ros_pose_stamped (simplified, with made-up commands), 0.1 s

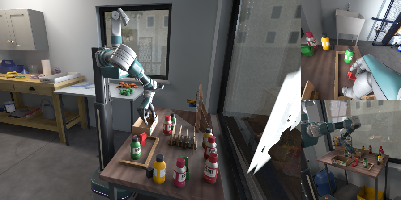R 416 -255 141, 40 -13 -91, -35 -94 -2, 32, tips 15 14 124, 15 79 125, 6 43 74, -10 40 66, -21 39 60. Base. Camera 738 -1094 560, -34 89 -31, 93 36 2
pose: {position: {x: 0.4159, y: -0.2552, z: 0.1410}, orientation: {x: 0.960, y: -0.176, z: 0.214, w: 0.031}}
gripper: {position: 0.0319}
thumb: {thumb_x: 0.0147, thumb_y: 0.0143, thumb_z: 0.1245}
index: {index_x: 0.0151, index_y: 0.0790, index_z: 0.1255}
middle: {middle_x: 0.0065, middle_y: 0.0434, middle_z: 0.0740}
ring: {ring_x: -0.0099, ring_y: 0.0402, ring_z: 0.0660}
little: {little_x: -0.0215, little_y: 0.0390, little_z: 0.0597}
base: {forward: 0.0000, left: 0.0000, turn_left: 0.000}

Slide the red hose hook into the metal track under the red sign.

pose: {position: {x: 0.3818, y: -0.2927, z: 0.1242}, orientation: {x: 0.965, y: -0.174, z: 0.197, w: 0.024}}
thumb: {thumb_x: 0.0148, thumb_y: 0.0143, thumb_z: 0.1245}
index: {index_x: 0.0151, index_y: 0.0792, index_z: 0.1255}
middle: {middle_x: 0.0065, middle_y: 0.0430, middle_z: 0.0735}
little: {little_x: -0.0217, little_y: 0.0390, little_z: 0.0594}
base: {forward: 0.0000, left: 0.0001, turn_left: 0.000}
